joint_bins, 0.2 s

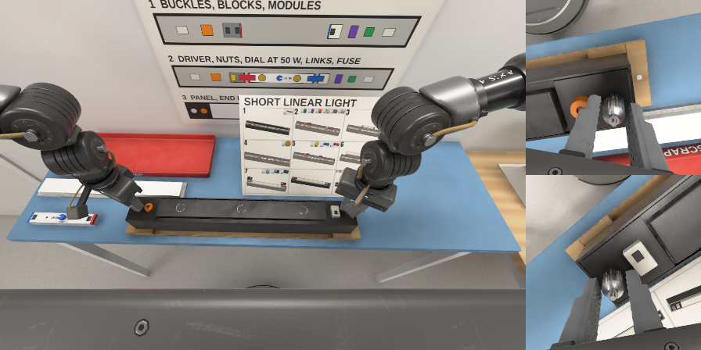R joints 97 32 -116 136 -70 -11 -143, 364 -222 964, 0 0 -100, 44 90 0, 26. L joints 103 52 -123 132 -67 -9 142, 376 333 963, 0 0 -100, 41 91 0, 26. Torso joints 816. Base. Head 0 57. Camera 120 0 1498, 54 0 -84, 0 -100 0

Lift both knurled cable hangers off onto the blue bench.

127 129 129 128 127 128 203 60 127 128 130 128 127 128 50 60 128 128 128 128 128 128
